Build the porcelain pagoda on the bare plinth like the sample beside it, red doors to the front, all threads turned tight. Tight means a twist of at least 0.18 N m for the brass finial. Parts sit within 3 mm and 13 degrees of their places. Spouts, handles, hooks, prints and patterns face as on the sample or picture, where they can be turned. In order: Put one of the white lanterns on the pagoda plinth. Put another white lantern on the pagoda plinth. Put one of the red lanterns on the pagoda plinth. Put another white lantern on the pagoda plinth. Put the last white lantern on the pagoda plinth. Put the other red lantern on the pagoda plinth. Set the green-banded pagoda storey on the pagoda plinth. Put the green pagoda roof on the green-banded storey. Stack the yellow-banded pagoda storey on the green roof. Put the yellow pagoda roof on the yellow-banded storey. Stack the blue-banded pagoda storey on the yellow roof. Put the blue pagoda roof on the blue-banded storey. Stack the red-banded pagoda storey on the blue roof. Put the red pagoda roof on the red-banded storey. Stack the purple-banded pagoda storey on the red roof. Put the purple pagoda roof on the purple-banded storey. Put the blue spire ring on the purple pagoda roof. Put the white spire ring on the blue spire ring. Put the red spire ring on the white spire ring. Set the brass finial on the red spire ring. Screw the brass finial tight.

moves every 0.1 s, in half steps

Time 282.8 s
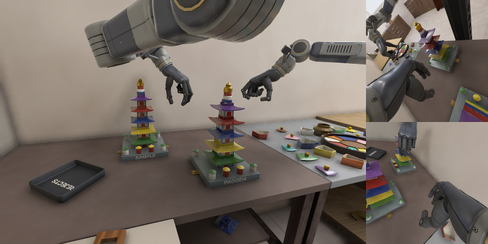C517 R573530426479594473421500561024t516520606i517574607m506544574r490541566l478539559e671489384 L495530421500600500407500536037t515479625i524427625m506427625r490460566l478461559e459486360

hold
hold
hold
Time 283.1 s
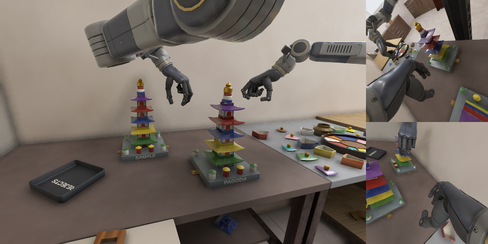C517 R573530426479594473421500561024t516520606i517574607m506544574r490541566l478539559e671489384 L495530421500600500407500536037t515479625i524427625m506427625r490460566l478461559e459486360

done
